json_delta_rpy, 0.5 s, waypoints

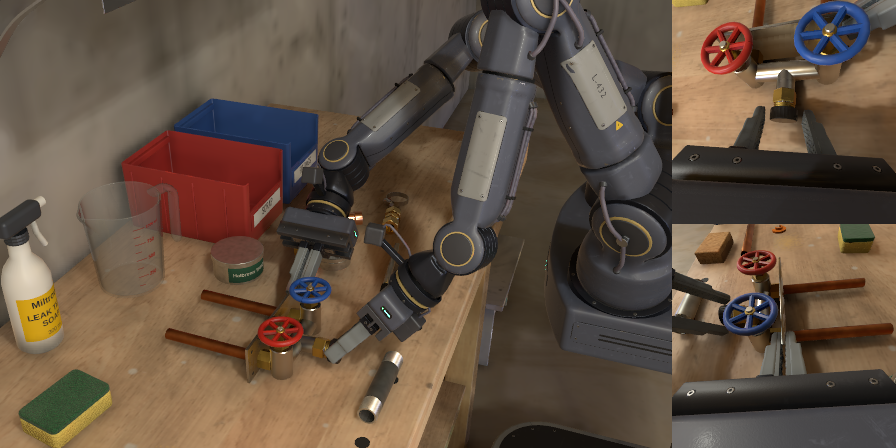R 506 351 45, 1 86 -50, 100 -1 0, 4. L 408 427 25, 65 23 -73, -1 -95 -31, 43. Camera 126 1206 706, 30 -81 -51, -94 -35 0

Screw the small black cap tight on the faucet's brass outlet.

{"right": {"position": {"x": 0.1, "y": 0.6, "z": -0.1}, "rotation": {"roll": 0.1, "pitch": -0.2, "yaw": 0.0}, "grip": 0.00}, "left": {"position": {"x": 4.8, "y": 5.0, "z": 4.3}, "rotation": {"roll": -30.9, "pitch": 0.0, "yaw": -0.1}}}
